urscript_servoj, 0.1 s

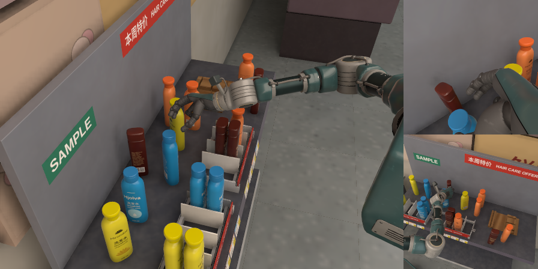R joints 59 48 -74 94 27 -35 114, 679 -106 252, 35 68 -64, 89 -46 0, 60, tips 15 9 124, 24 84 125, 6 85 125, -10 40 66, -21 39 60. Torso joints 880. Base. Camera 119 600 975, 42 -63 -65, -83 -56 1
servoj([1.0310, 0.8373, -1.2975, 1.6429, 0.4756, -0.6085, 1.9865])
rq_move(95)
set_thumb([0.015, 0.009, 0.124])
set_index([0.024, 0.084, 0.125])
set_middle([0.006, 0.085, 0.125])
set_ring([-0.010, 0.040, 0.066])
set_little([-0.021, 0.039, 0.060])
set_torso([0.880])
set_base([0.000, 0.000, 0.0000])

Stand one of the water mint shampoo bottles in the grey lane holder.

servoj([1.0300, 0.8335, -1.2963, 1.6418, 0.4726, -0.6111, 1.9879])
rq_move(96)
set_thumb([0.015, 0.011, 0.124])
set_index([0.024, 0.083, 0.125])
set_middle([0.006, 0.083, 0.125])
set_base([0.000, 0.000, -0.0003])
